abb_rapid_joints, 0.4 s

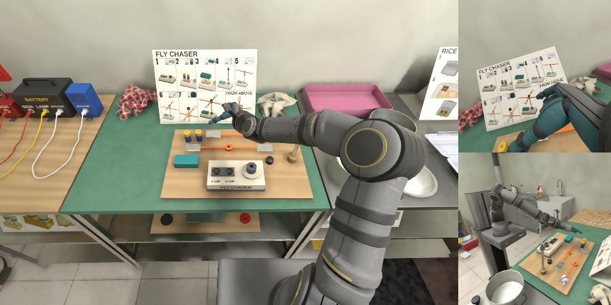R joints 28 39 50 106 6 -18 36, 611 203 188, 34 81 -48, 92 -40 -3, 61, tips 13 -11 103, 13 89 104, 5 36 63. Torso joints 550. Base. Head 1 50. Camera 17 159 698, 64 1 -77, 1 -100 0
MoveAbsJ [28.4,39.5,50.2,106.5,6.2,-17.9,35.9], vmax, fine, tool0;
g_MoveTo 60.6;
Set_thumb [12.7,-10.6,103.2];
Set_index [12.9,88.8,103.9];
Set_middle [4.9,36.4,62.8];
Set_torso [550.4];
Set_base [0.0,0.0,0.0];
Set_head [0.6,50.4];

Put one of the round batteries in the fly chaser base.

MoveAbsJ [26.4,44.0,49.9,106.5,6.4,-21.8,30.7], vmax, fine, tool0;
g_MoveTo 60.7;
Set_thumb [12.6,-10.3,103.3];
Set_index [12.9,88.9,104.2];
Set_middle [4.9,36.4,62.7];
Set_head [0.5,50.4];
